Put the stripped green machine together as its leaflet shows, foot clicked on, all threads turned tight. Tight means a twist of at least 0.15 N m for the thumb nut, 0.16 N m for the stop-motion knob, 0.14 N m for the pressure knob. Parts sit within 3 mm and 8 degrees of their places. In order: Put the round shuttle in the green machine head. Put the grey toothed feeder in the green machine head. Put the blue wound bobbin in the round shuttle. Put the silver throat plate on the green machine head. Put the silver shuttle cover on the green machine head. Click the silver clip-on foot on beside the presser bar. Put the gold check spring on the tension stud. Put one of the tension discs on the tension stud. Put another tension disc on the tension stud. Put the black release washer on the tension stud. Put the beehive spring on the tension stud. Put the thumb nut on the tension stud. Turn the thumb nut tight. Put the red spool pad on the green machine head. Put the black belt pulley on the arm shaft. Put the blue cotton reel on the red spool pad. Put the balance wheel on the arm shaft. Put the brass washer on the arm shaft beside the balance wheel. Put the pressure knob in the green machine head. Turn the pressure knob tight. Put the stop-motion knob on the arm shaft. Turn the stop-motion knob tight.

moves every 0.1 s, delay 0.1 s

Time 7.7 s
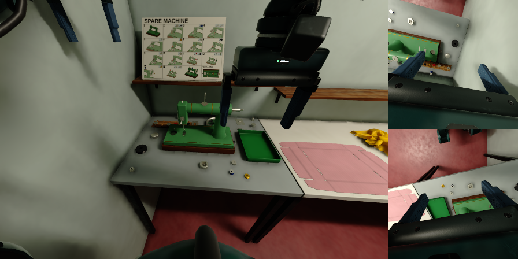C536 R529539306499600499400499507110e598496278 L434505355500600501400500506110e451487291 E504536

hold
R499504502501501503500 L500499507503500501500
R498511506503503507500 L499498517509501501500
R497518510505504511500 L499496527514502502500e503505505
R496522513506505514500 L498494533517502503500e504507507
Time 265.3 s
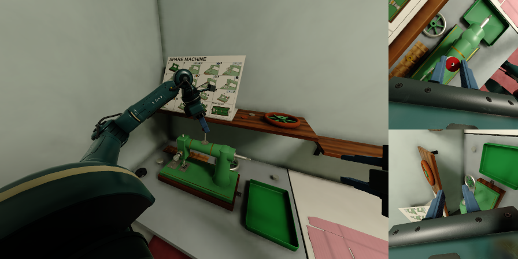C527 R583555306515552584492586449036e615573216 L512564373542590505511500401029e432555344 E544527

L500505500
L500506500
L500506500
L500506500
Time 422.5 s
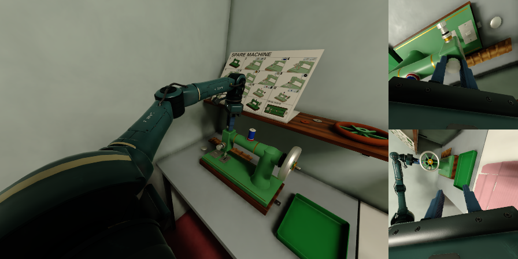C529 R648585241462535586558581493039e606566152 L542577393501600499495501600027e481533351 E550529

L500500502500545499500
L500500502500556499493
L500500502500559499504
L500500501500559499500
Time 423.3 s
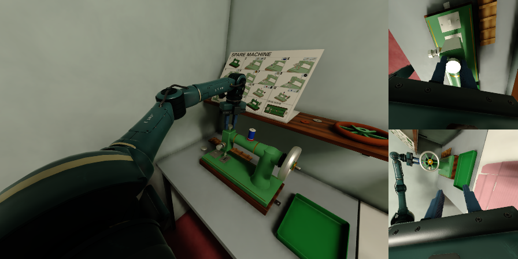C529 R648585241462535586558581493039e606566152 L542577394501600499599499516027e481534351 E550529

L500500500500494500500
hold
hold
hold
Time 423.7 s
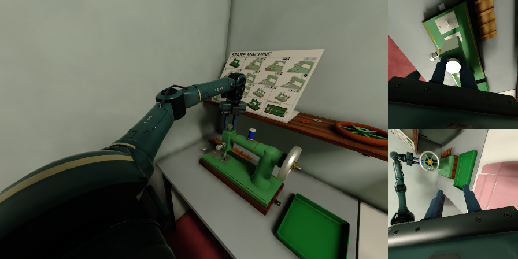C529 R648585241462535586558581493039e606566152 L542577394501600499599499512027e481534351 E550529

hold
L500500500500499500490
hold
hold
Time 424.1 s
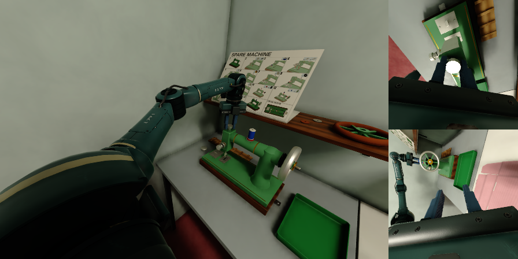C529 R648585241462535586558581493039e606566152 L542577394501600499599499512027e481534351 E550529

L500500500500502500500
L500500500500505500500
L500500500500508500500
L500500500500509500500
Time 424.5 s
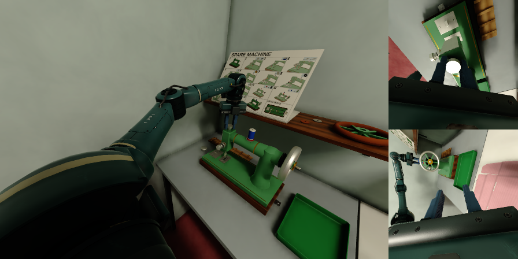C529 R648585241462535586558581493039e606566152 L542577394501600499600499508026e481534351 E550529

L500500500500509500500
L499500500500508500500
L499500500500506500500
hold
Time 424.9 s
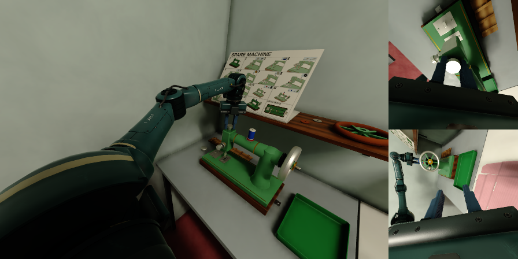C529 R648585241462535586558581493039e606566152 L542577394501600499600499497026e481534351 E550529

hold
L500500500500501500510
L500500500500501500508
hold
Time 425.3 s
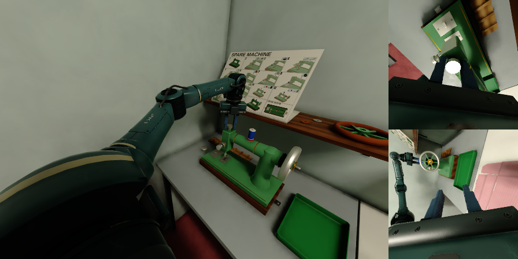C529 R648585241462535586558581493039e606566152 L542577394501600499600499495030e481534351 E550529

hold
hold
hold
hold
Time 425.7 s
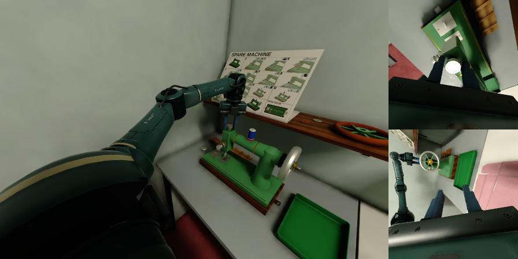C529 R648585241462535586558581493039e606566152 L542577394501600499600499495034e481534351 E550529

hold
hold
hold
hold
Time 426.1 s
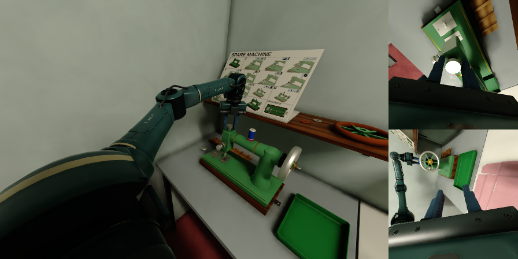C529 R648585241462535586558581493039e606566152 L542577394501600499600499495034e481534351 E550529

hold
L499488501
L499478504501501499500
L500483515504506495500
